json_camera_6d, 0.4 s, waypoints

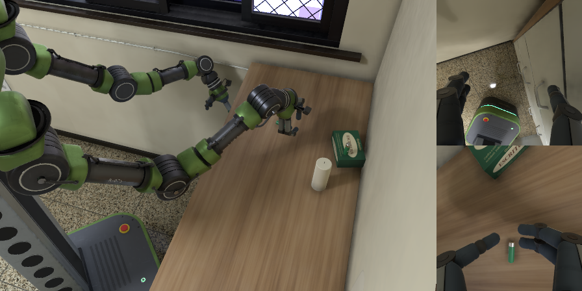R 255 -68 1281, 42 50 76, -48 83 -29, 27, tips 0 -23 130, 12 21 130, -12 21 130. L 14 -141 1688, 11 63 77, 75 45 -48, 126, tips 0 75 145, 12 -74 147, -12 -74 147. Camera 1869, -5 -64 -77
{"right": {"position": [0.255, -0.068, 1.281], "rotation": [0.773, 0.242, -0.587, -0.480, 0.829, -0.289], "gripper": 0.027, "thumb": [0.000, -0.023, 0.130], "index": [0.012, 0.021, 0.130], "middle": [-0.012, 0.021, 0.130]}, "left": {"position": [0.014, -0.141, 1.688], "rotation": [0.648, -0.633, 0.424, 0.753, 0.451, -0.478], "gripper": 0.126, "thumb": [0.000, 0.075, 0.145], "index": [0.012, -0.074, 0.147], "middle": [-0.012, -0.074, 0.147]}}

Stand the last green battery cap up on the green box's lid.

{"right": {"position": [0.223, -0.074, 1.328], "rotation": [0.779, 0.455, -0.432, -0.625, 0.626, -0.467], "gripper": 0.026, "thumb": [0.000, -0.022, 0.129], "index": [0.012, 0.021, 0.130], "middle": [-0.012, 0.021, 0.130]}, "left": {"position": [0.014, -0.141, 1.688], "rotation": [0.648, -0.632, 0.424, 0.754, 0.451, -0.478], "gripper": 0.126, "thumb": [0.000, 0.075, 0.145], "index": [0.012, -0.074, 0.147], "middle": [-0.012, -0.074, 0.147]}}
